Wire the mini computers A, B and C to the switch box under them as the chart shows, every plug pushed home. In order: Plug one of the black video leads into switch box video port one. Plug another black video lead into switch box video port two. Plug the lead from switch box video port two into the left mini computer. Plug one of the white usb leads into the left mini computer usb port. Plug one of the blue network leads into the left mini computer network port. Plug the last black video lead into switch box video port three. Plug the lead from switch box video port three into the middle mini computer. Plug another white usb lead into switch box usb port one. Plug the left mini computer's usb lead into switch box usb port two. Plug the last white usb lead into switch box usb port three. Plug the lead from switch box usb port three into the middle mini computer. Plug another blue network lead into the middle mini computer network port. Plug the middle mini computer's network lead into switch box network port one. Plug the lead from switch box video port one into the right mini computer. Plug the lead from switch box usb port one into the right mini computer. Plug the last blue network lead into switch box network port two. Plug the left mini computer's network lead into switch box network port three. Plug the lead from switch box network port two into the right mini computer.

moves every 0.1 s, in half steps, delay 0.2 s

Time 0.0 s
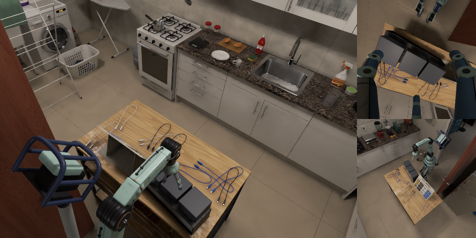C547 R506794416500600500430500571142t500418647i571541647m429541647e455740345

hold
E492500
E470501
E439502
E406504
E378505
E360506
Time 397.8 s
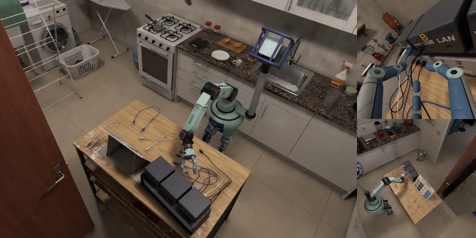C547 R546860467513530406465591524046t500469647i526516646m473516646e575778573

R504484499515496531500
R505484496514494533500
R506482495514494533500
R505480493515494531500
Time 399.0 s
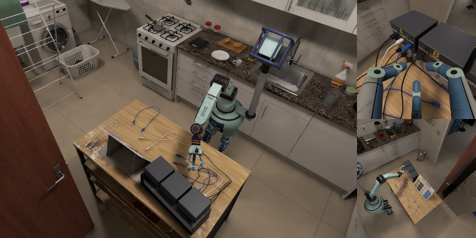C547 R548850465493561421414537536046t500469647i526516646m473516646e589764577

hold
R489492515506502501500
R477486529513506503500
R466492541521512503500
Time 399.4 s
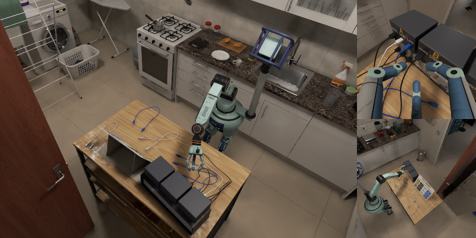C547 R548850464492561421414535536046t500469647i526516646m473516646e589764577

R459504547526516507500
R454512551527520511500
R449516555524524514500
R444520561518524516500
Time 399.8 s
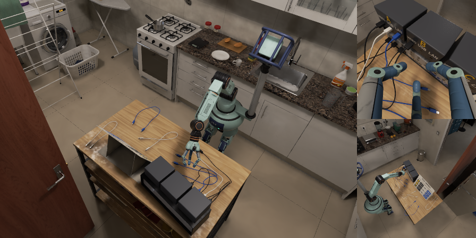C547 R540849474482572433416525549046t500469647i526516646m473516646e590761581

R438524569516522516500
R436528573510518512500
R433532576506516508500
R433534576504516505500
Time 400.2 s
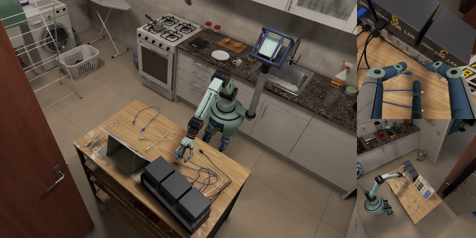C547 R527853487465576446423510563046t500469647i526516646m473516646e590759583

R432534574503514503500
R433536573503512503500
R435538575503512503500
R433536573503514503500
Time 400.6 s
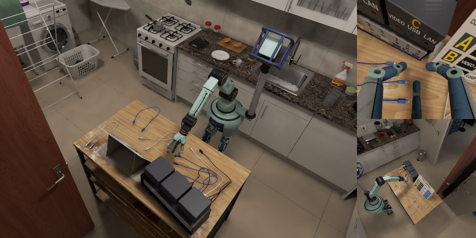C547 R513860503457576451430506571046t500469647i526516646m473516646e585759586

R435536572503514503500
R433540573503512503500
R433540573501512504500
R433542573501512504500
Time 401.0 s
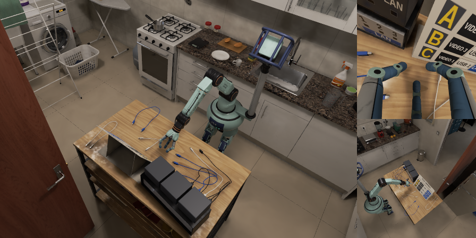C547 R501868517452576456436504577046t500469647i526516646m473516646e578762589

R435546572501512502500
R441548567501512502500
R447546559501510502500
R457540546503508500500
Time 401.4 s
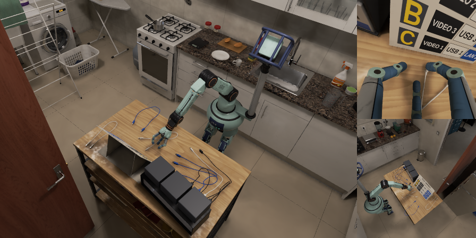C547 R485879534446575462445502583046t500469647i526516646m473516646e569767591

R472534529502506499500
R487526516
R495510507
hold
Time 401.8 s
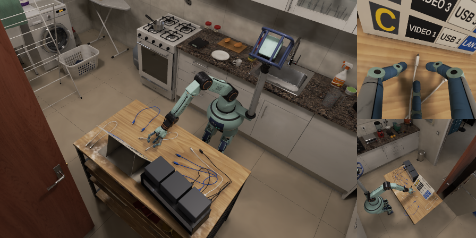C547 R477887543445576466449501586046t500469647i526516646m473516646e562773592

hold
R496500498t500502499i500499500
R481508490t500506499i496497500m504498500
R465516482498498501500t500505500
R465520482498496501500t500504500i496498500m504498500
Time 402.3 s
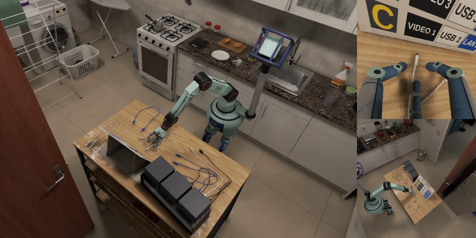C547 R477888543444576466449501586046t500469647i526516646m473516646e561774592

R474522488t500504500i496498500m504497500
R488526495t500503499i496498499m504497499
R495526497t500510497i487493495m512492495
R499518498t500503500i496498499m504498499
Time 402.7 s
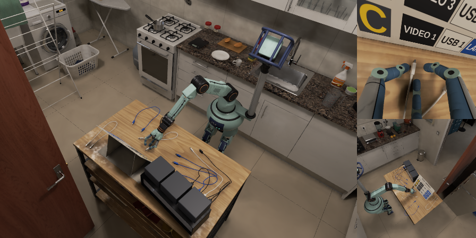C547 R471892539445576465447502585035t500475646i522513646m478513646e557781591

Rt500507498i491495496m508495497
Rt500495502i506503503m492504504
Rm490505505
Rm488506505
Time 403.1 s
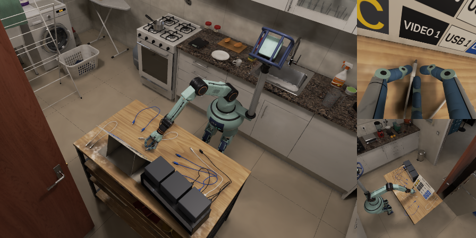C547 R470896539445575464447502585017t500482645i513508644m487508643e555783590

R498506501m488506504
R498510501m487506504
Rm486506504
Rm485507505
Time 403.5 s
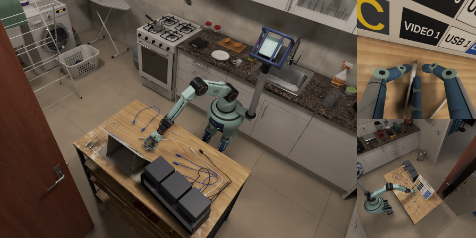C547 R470895539445575464447502585026t500477647i519511647m486509645e555783590

R498510501m483507505
Rm482508505
Rm481508505
R500512503t500505500i496497500m496501504
R500514503m499500503
R498514501t500505500i495497500m499499502
R496512498t500505500i495498500m500499502
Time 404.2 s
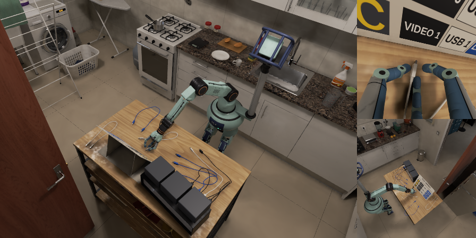C547 R470896539445575464447501585024t500478647i519511647m486509644e555784590

R497512497t500505500i495498500m499498502
R499512498t500500499i495497500m494501503
Rt500499499i495497499
R497510500i495497500
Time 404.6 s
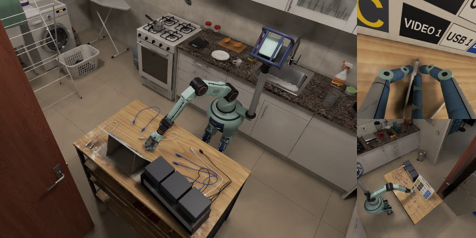C547 R470897539445576465447501585011t500484647i513508647m494507644e555784590

Ri495497500
Ri495497500
Rt500505498i494496496m499497500
Rt500514494i483490487m510491493
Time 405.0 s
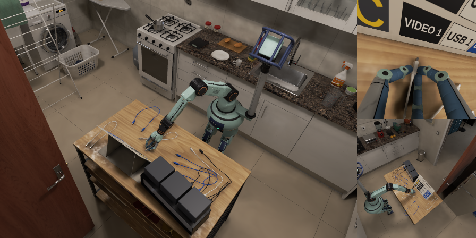C547 R470897539445575465447501585008t500482647i508505647m494507644e555784590

Rt500522488i474485477m519485484
Rt500523486i472484475m520485482
R499504498m520485483
R499496498t500522487
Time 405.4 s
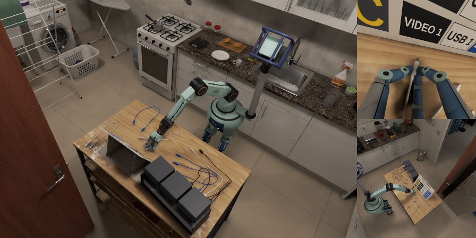C547 R470897539445575465447501585003t500485646i506503646m497506643e555785590

R499480498m519486484
R497458500498500501500t500520489i475485479m517487486
R498458501t500515493i479488485m512489491
R501478502
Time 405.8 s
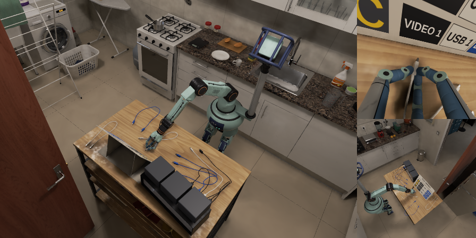C547 R470896539445575464447502585003t500485645i506503646m497505642e556783590

Rt500516492i479488484
Rm513490490
hold
R500492500
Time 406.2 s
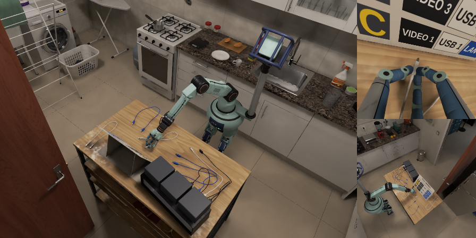C547 R470890539445575464447502585003t500484646i506503646m496505643e557780591

R500482500498500501500
R500470500497500503500
R500458500498500504500
R501450502498500504500
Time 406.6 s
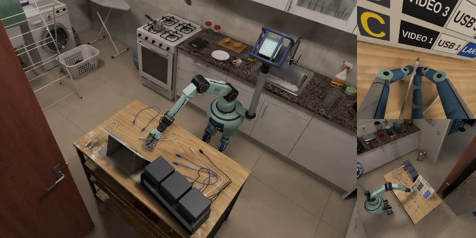C547 R470888539444575464447502585003t500484646i506503646m496505643e558779592

R503450500497500505500
R503444500497502505500
R503432500495502507500
R503418500494502508500
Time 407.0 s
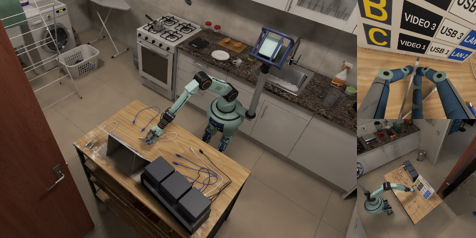C547 R470878539442572462447502585003t500484646i506503646m496505643e562773594

R503406503492504509500
R504402502491506508500
R504400502491506508500
R504398502491506508500
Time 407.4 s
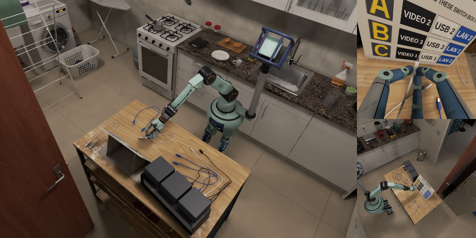C547 R470860539437566460449503586003t500484646i506503646m496505643e569764598

R505398503489508506500
R507398502488510505500
R507398502488512505500
R507400505485514504500
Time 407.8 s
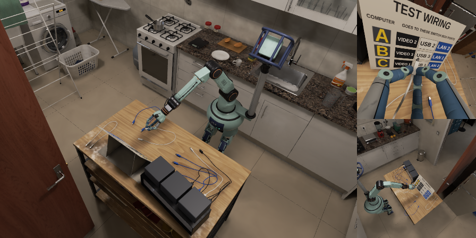C547 R471838540431560459453507588003t500484646i506503646m496505643e578754603

R507396505483516504500
R508398506481518502500
R509400505483518501500
R509402505480518498500
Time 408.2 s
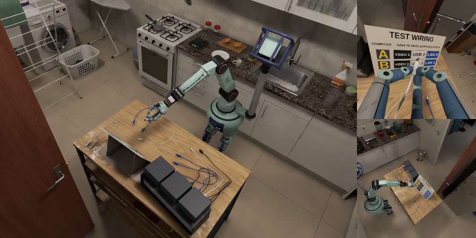C547 R473816541426553460462516591003t500484646i506503646m496505643e588748607

R511406504478520495500
R512408505476520493500
R514410507476518493500
R512412508474518490500
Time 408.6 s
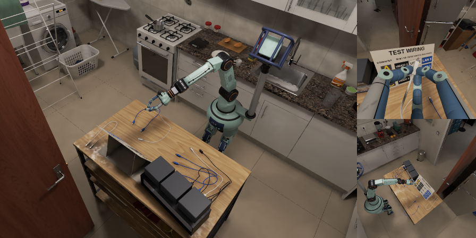C547 R475794542421549463475530592003t500484646i506503646m496505643e596744611

R512418508474516488500
R512422508473512486500
R514426507472510484500
R515434509472506482500
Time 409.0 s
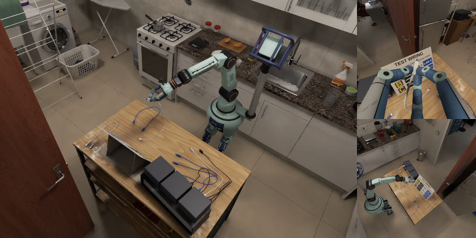C547 R477775544420548465491549587003t500484646i506503646m496505643e600742614

R515438509472502482500
R513440510472500482500
R513444510473496480500
R513448510473490480500
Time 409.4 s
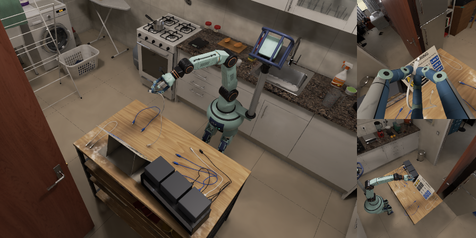C547 R480760545424550458503566575003t500484646i506503646m496505643e602741616

R513454510472488482500
R513458510472486484500t500519490i477487482m516488488
R516460510471482487500t500517491i478488483m514489489
R516460510471480487500
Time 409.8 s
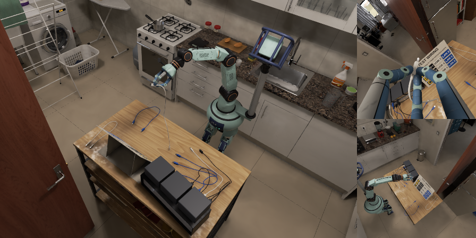C547 R483748547434550444510579560003t500484646i506503646m496505643e601741618

R515464511470480489500t500520489i476487480m517488486
R513468510468480490500t500522487i473485477m519486484
R515470511470478491500t500523487i472485476m520486483
R517474512471480493500
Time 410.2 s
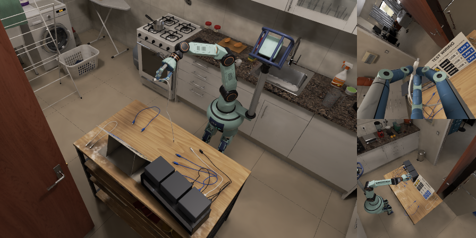C547 R487740549447542426511590543003t500484646i506503646m496505643e599741620

R517478512471482496500
R520478512473484496500t500520488i475486479m518487485
R521480513476486496500t500522487i473485477m519486484
R520484512480488498500t500521489i474486479m518487486
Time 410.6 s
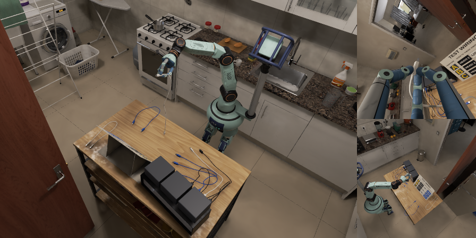C547 R491733551460526412511596524003t500485646i506503646m497505642e598741622

R515488509482490497500t500516492i479489485m513490491
R511490507485492497500
R511494507486492499500i479488484m513489490
R514494507489494499500
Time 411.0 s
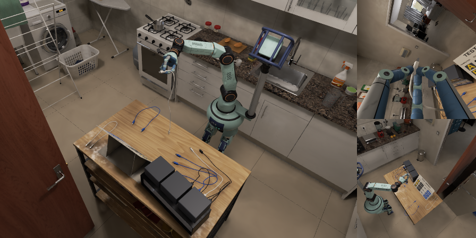C547 R495729554469513406512599509003t500485646i506503646m496505643e599740623

R515494509492498499500t500517491
R511496507
R505500503
hold
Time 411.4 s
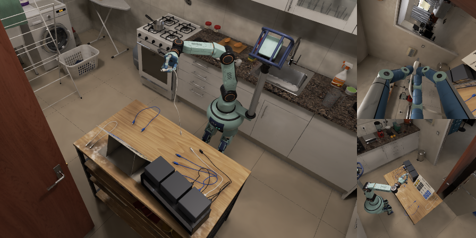C547 R498728555472505404512599502003t500485646i506503646m496505643e601740624

hold
hold
hold
hold
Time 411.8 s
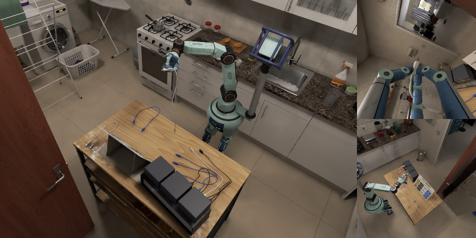C547 R499728556472504404512599501003t500485646i506503646m496505643e602740624

hold
hold
hold
hold
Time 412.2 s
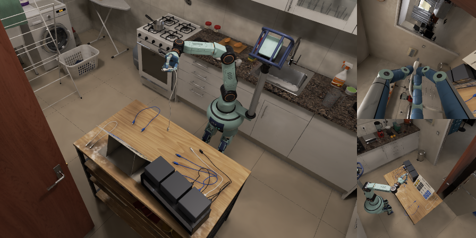C547 R499728556472504404512599501003t500485646i506503646m496505643e602740624

hold
hold
hold
hold
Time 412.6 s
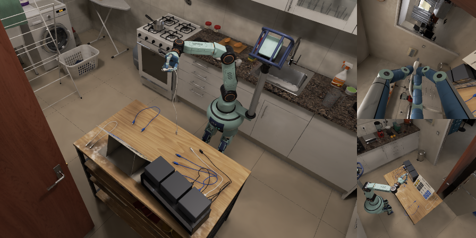C547 R499728556472504404512599501003t500485646i506503646m496505643e602740624

hold
hold
hold
hold
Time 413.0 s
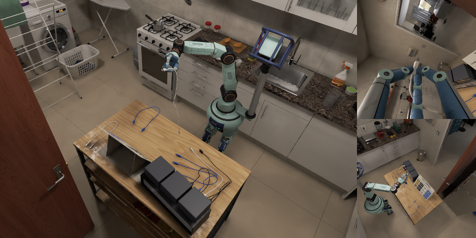C547 R499728556472504404512599501003t500485646i506503646m496505643e602740624

hold
hold
hold
hold
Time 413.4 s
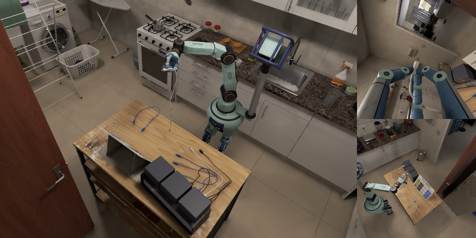C547 R499728556472504404512599501003t500485646i506503646m496505643e602740624

hold
hold
hold
hold
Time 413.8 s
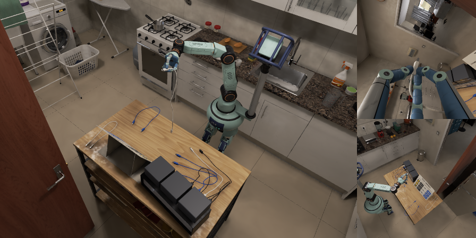C547 R499728556472504404512599501003t500485646i506503646m496505643e602740624

hold
hold
hold
hold
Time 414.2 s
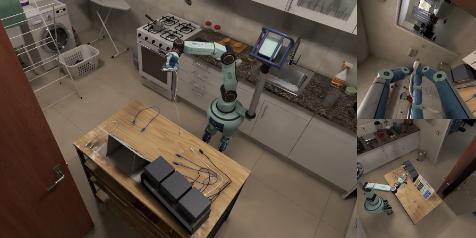C547 R499728556472504404512599501003t500485646i506503646m496505643e602740624

hold
hold
hold
hold
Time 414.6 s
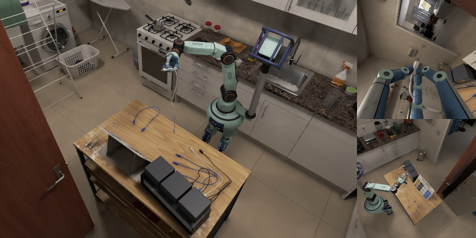C547 R499728556472504404512599501003t500485646i506503646m496505643e602740624

hold
hold
hold
hold
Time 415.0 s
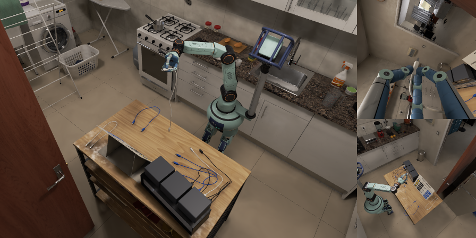C547 R499728556472504404512599501003t500485646i506503646m496505643e602740624

hold
hold
hold
hold
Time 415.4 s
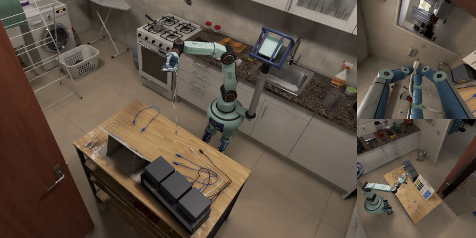C547 R499728556472504404512599501003t500485646i506503646m496505643e602740624

hold
hold
hold
hold
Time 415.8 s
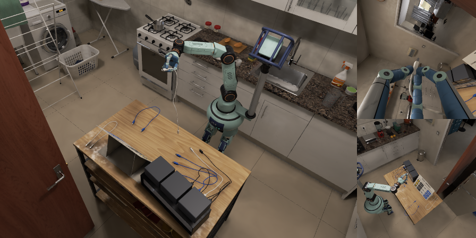C547 R499728556472504404512599501003t500485646i506503646m496505643e602740624

hold
hold
hold
hold
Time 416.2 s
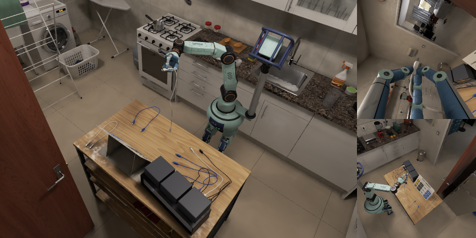C547 R499728556472504404512599501003t500485646i506503646m496505643e602740624

hold
hold
hold
R490500503500496500500
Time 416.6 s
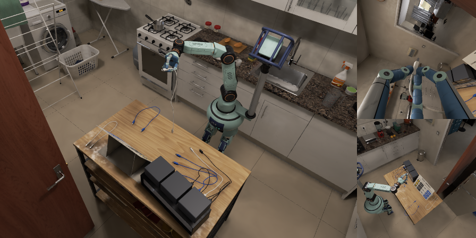C547 R499728556472504404512599501003t500485646i506503646m496505643e602740624

R481500508500494500500
R472506510499494498500
R476508509499492498500
R481514508500494500500
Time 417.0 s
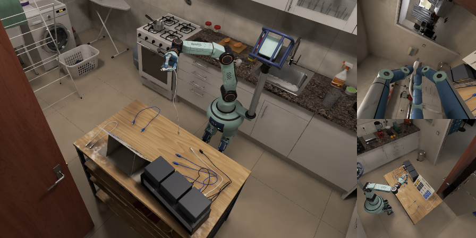C547 R497728557474505403512599501003t500485646i506503646m496505643e598741624

R484520508500494500500
R478522511500492500500
R466522512500490500500
R459518516500488500500
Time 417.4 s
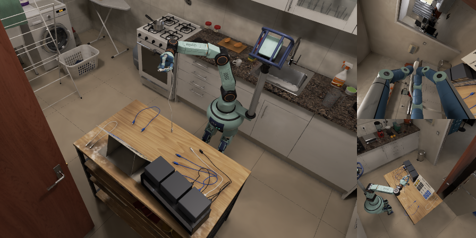C547 R493731558479504402513599502003t500485646i506503646m496505643e591743625

R456516518500486500500
R458520519498486501500
R461528516497488500500
R467536514499490498500
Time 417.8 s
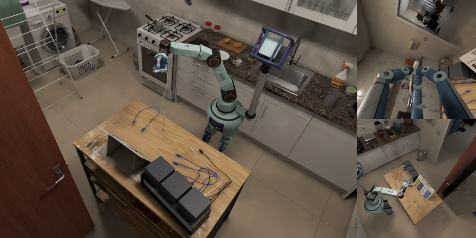C547 R485735562488505401512599503003t500485646i506503646m496505643e577749626

R472540510500490500500
R470534511500490500500
R466528512500490500500
R469520513500490500500
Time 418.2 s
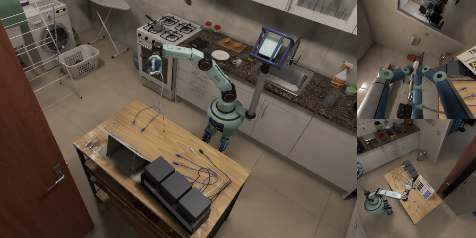C547 R478742565496504400512599504003t500485646i506503646m496505643e565758628

R476514509500492500500
R482514507498494501500
R488522505497496500500
R498538494499496498500
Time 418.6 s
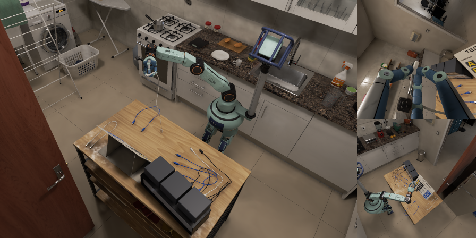C547 R471746567503505400512599505003t500485646i506503646m496505643e552770630

R513554479
R532564463500498500500t500518491i478487483m515488489
R546568455t500520489i475486480m517487486
R549568452t500522487i473485477m520486483
